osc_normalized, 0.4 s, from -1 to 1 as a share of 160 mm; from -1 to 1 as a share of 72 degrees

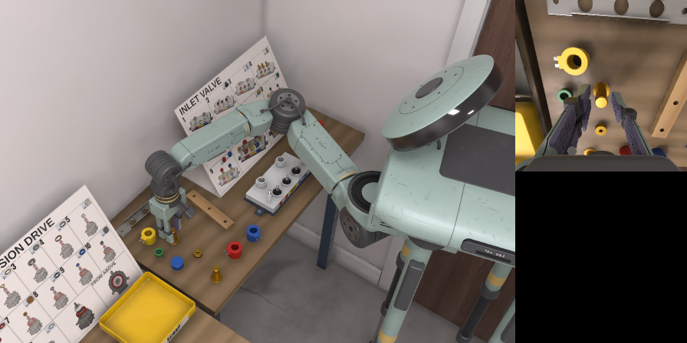R 723 99 808, 0 0 -100, -25 -97 0, 33. Base. Camera 175 967 2178, 22 -63 -75, -94 -35 2

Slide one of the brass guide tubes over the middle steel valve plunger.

[-0.003, -0.001, -0.018, 0.000, 0.000, 0.000, 0.87, 0.000, 0.000, 0.000]
